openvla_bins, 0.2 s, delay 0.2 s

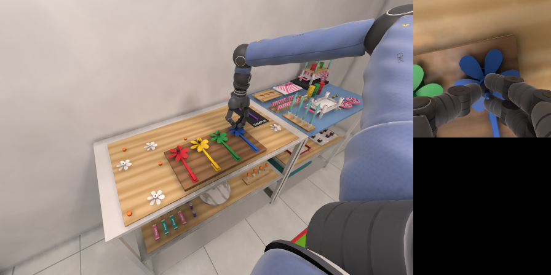R 163 -76 944, 1 75 66, 96 -18 20, 2, tips 0 -12 177, 15 12 178, -15 13 179. Base. Head -28 41. Camera 659, 0 -75 -66

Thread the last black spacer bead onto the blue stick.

128 128 128 128 128 128 9 128 125 128 128 131 128 128 130 128 128 128 128 128 128
